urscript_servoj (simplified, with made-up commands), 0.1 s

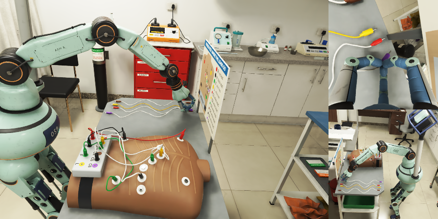R joints -17 58 65 -21 23 88, 725 202 38, 49 4 -87, 51 -82 26, 2, tips 0 -11 132, 6 3 130, -7 5 132. Torso joints 303. Base. Camera 538 -828 631, 5 86 -50, 100 -2 6
servoj([-0.3027, 1.0138, 1.1361, -0.3592, 0.4080, 1.5438])
rq_move(252)
set_thumb([0.000, -0.011, 0.132])
set_index([0.006, 0.003, 0.130])
set_middle([-0.007, 0.005, 0.132])
set_torso([0.303])
set_base([0.000, 0.000, 0.0000])

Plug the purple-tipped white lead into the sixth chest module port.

servoj([-0.3015, 0.9986, 1.1548, -0.3667, 0.3986, 1.5505])
rq_move(254)
set_thumb([0.000, -0.008, 0.130])
set_index([0.005, 0.003, 0.130])
set_middle([-0.004, 0.001, 0.129])
set_base([0.000, 0.000, -0.0003])
